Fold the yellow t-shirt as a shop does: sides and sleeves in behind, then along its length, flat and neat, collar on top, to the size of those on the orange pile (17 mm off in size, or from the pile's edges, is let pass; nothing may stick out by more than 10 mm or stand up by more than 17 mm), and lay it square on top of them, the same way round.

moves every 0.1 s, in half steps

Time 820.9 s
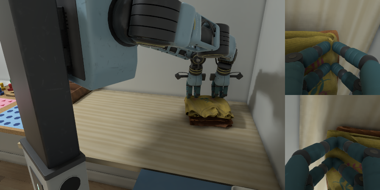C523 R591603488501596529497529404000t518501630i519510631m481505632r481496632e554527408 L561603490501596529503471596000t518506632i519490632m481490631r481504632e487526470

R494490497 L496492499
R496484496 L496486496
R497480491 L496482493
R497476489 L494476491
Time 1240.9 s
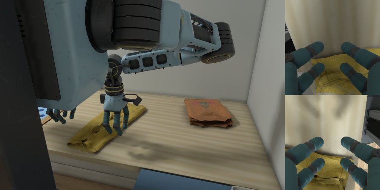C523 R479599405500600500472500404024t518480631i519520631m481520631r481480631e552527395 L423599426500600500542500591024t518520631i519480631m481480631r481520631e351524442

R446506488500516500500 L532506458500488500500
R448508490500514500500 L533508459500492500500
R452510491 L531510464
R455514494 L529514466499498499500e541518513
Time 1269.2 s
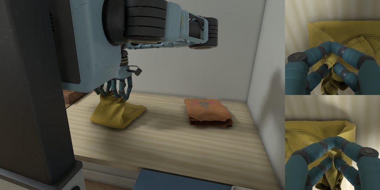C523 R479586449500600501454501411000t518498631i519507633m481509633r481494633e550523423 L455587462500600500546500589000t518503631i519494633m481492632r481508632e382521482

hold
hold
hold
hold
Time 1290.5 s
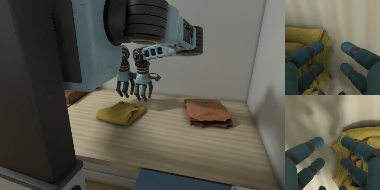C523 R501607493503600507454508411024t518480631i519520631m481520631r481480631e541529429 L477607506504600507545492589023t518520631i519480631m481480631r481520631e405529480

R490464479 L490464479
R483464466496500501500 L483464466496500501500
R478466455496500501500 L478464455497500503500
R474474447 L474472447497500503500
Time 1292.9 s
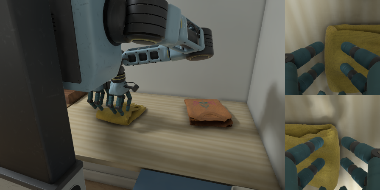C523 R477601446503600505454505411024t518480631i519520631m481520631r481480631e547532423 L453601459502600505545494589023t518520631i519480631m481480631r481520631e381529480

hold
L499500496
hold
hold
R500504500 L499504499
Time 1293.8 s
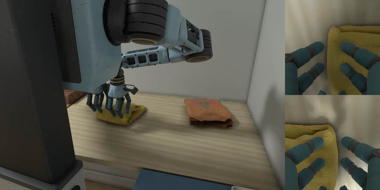C523 R476604445502600505454505411024t518480631i519520631m481520631r481480631e547533423 L452604457503600505545494589023t518520631i519480631m481480631r481520631e382529480

R500522503e494504503 L499522501
R501524501 L499526501
R500526500 L499528499
R500528500501500499500 L499526499
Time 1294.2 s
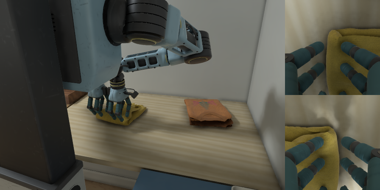C523 R476609446502600505454505411024t518480631i519520631m481520631r481480631e546534423 L452609458503600505545494589023t518520631i519480631m481480631r481520631e382531479

R500526500 L499524499
R499522499503500500500 L500522500501500499500
R499518499503500500500 L500520500
R500516497 L500516500
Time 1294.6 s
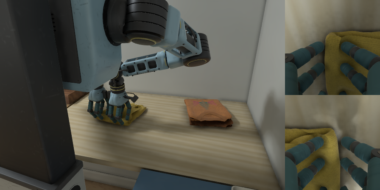C523 R476613446503600506454507411024t518480631i519520631m481520631r481480631e545536423 L452613458503600506545494589023t518520631i519480631m481480631r481520631e382533479

R500512497 L500512497503500500500
R501510499504500499500 L500508497504500499500
R500506500t500505500i500495500m500495500r500504500 L500506497506500497500t500494500i500505500m500505500r500495500
R500504500506500497500 L500504500506500497500
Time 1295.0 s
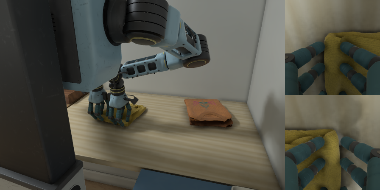C523 R476614446504600508454508411020t518482631i519518631m481518631r481481631e544537423 L452614458504600508545491589018t518517631i519482631m481482631r481518631e382534478

R501504501t500505500i500495500m500495500r500504500 L501504501t500494500i500505500m500505500
R501502501504500499500t500505500i500495500m500495500r500504500 Lt500494500i500505500m500505500r500495500
R503502503t500505500i500495500m500495500r500505500 L503502503501500499500t500494500i500505500m500505500r500495500
R503502503t500506500i500495500m500495500 Lt500494500i500505500m500505500r500495500
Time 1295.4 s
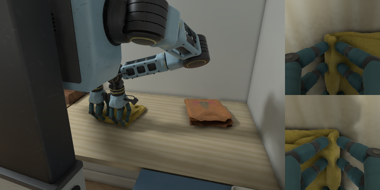C523 R477615447505599510455511412009t518488631i519513631m481513631r481485631e544537423 L452615459505599509545489589007t518510632i519487631m481487631r481514631e382534478

R503502503t500506500i500495500m500494500r500505500 L501500504t500493499i500505500m500505500r500495500
R503500503t500506500i500494500m500494500r500505500 Lt500493500i500506500m500506500r500494500
Rt500506500i500494500m500494500r500505500 L501502504t500493499i500507499m500506499r500494499
Rt500507499i500493499m500493499r500506499 L501502501t500498499i500508499m500507499r500493499
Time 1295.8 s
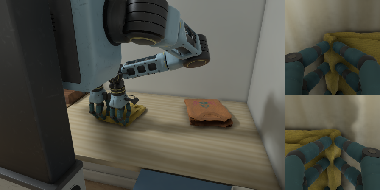C523 R477615448505599510455511412003t518492633i519511633m481509632r481488632e544537423 L453615459505599509545489589002t518506633i519488633m481489632r481511632e382534478

R501502501t500502499i500492499m500492499r500507500 L501502501i500504498m500507499r500493499
Ri500496498m500496498r500507499 Lm500502499r500493499
Rt500510496i500487494m500488495r500511495 Lt500496498i500506497m500505498r500496498
Rt500522489i500471483m500471483r500527484 Lt500485493i500523489m500521489r500480489
Rt500530481i500459469m500459468r500539470 Lt500475485i500538476m500536476r500466476
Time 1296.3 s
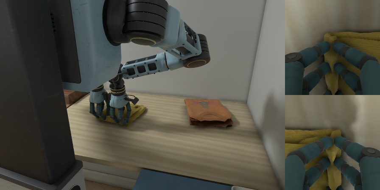C523 R477615448505599510455511412000t518493632i519509633m481508633r481490632e544537423 L453615460505599509545489589001t518507632i519490632m481491632r481509632e382534478

Rt500532477i500455462m500456462r500542465 Lt500469478i500545463m500543464r500458465
hold
Lm500542465r500459466
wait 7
R500498497 L500498500
R500492497 L500492500
R500486500497500500500i500456463 L501486501499500501500
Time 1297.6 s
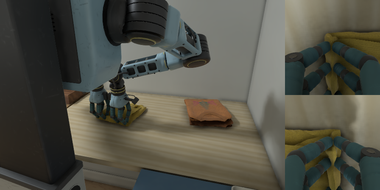C523 R477614448505599510455511412000t518494632i519509632m481508632r481491631e545537423 L453614460505599509545489589000t518506631i519491632m481492631r481508631e382534478

R501480501496500501500 L501480501497500503500
R501474504496500501500 L503474503496500504500
R503468503494500503500 L501468504494500503500
R503464506 L504464507
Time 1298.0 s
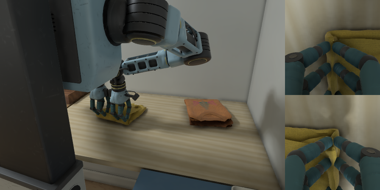C523 R477610449504600507455508411000t518494632i519509632m481508632r481491631e546535423 L453610460503600507545492589000t518506631i519491632m481492631r481508631e382532479

R504460507494500503500 L504462507496500501500
R507458510494500503500 L506458509494500503500
R506460511 L504458510
R504472507 L504470507
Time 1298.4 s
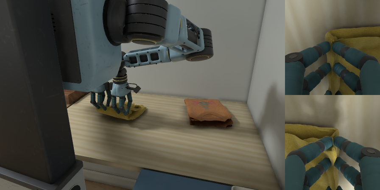C523 R478603450502600504454504411000t518494632i519509632m481508632r481491631e547531423 L454603462502600504546495589000t518506631i519491632m481492631r481508631e382529480

R501484504499500501500 L503486503499500501500
L500496500
hold
R500500497
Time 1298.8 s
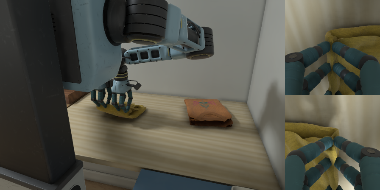C523 R478602451501600503455504411000t518494632i519509632m481508632r481491631e548531423 L454602463502600503546496589000t518506631i519491632m481492631r481508631e382528480

hold
hold
hold
R499500496
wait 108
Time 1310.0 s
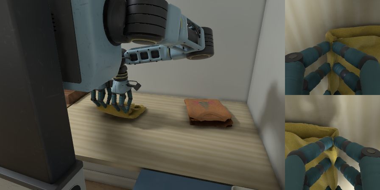C523 R478602451501600503454503411000t518494632i519509632m481508633r481491631e548531423 L454602463502600503546496589000t518506631i519491632m481491631r481508631e382528480

R503494503500498500500 L501494501500498500500e504488504
R504488507500496500500e500486506 L503488506500496500500e504488504
R506484509 L506484509
R506482511 L506482511
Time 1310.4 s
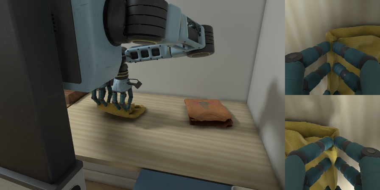C523 R479600452501600503456503410000t518494632i519509632m481508633r481491631e548529423 L455600464502600503544496590000t518506631i519491632m481491631r481508631e382526481

R506480511 L507480513
R507478513 L508476514
R508476514 L508474514
R508474517 L510474516
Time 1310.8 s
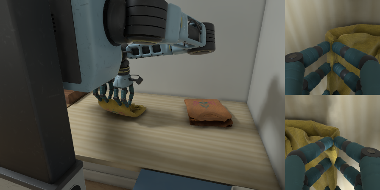C523 R480597454501600503456503410000t518494632i519509632m481508633r481491631e549527424 L456597466502600503544496590000t518506631i519491632m481491631r481508631e383524481

R510470518 L510472518
R511468520 L511468520
R511464523 L511464523
R512462524 L512462524
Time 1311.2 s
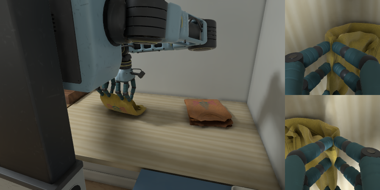C523 R482591458501600503456503410000t518494632i519509632m481508633r481491631e550524424 L458591470502600503544496590000t518506631i519491632m481491631r481508631e383522482

R514460526 L514460526
R515458527 L514458528
R515456530 L515454530
R515454533 L517454531
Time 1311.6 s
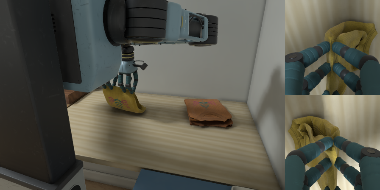C523 R485584463501600503456503410000t518494632i519509632m481508633r481491631e550521424 L461583476502600503544496590000t518506631i519491632m481491631r481508631e385519483

R517452534 L515452533
R515452536 L517452534
R517452534501498499500 L515452533500498500500
R517454534 L515454533
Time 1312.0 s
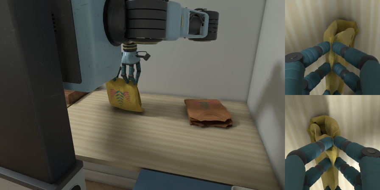C523 R488576469501600503456503410000t518494632i519509632m481508633r481491631e550517425 L463576481501600503544497590000t518506631i519491632m481491631r481508631e387515483

R515454530 L515454530
R514454526500498500500 L515454524501498499500
R514456520500498500500 L514456517501496499500
R514458514500496500500 L513458510
